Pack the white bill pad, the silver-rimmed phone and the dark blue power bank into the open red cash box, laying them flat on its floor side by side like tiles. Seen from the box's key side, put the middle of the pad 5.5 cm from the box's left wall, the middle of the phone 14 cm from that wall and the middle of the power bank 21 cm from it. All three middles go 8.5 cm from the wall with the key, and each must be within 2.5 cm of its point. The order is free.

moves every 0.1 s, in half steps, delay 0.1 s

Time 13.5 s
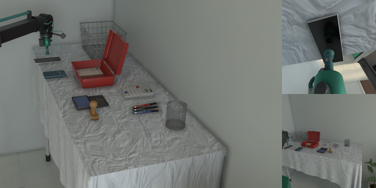C526 R377697780500600500537500407040e367648758

hold
R500518498500500500460
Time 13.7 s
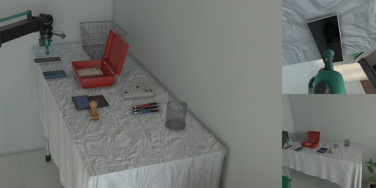C526 R377697780500600500537500407040e367648758

R500536498
R500540500
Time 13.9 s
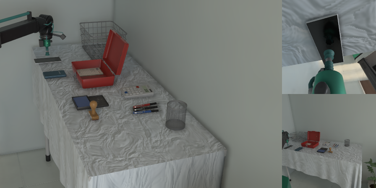C526 R377699780500600500537500407040e367649758

R500532500
R500522500
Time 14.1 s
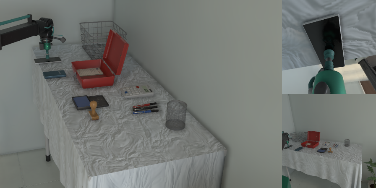C526 R377703780500600500537500407000e367653758

R500512500
R500504500
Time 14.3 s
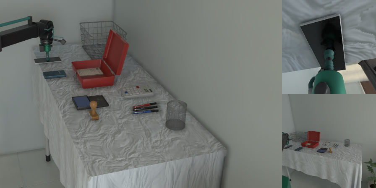C526 R377705780500600500537500407000e367656758

hold
hold
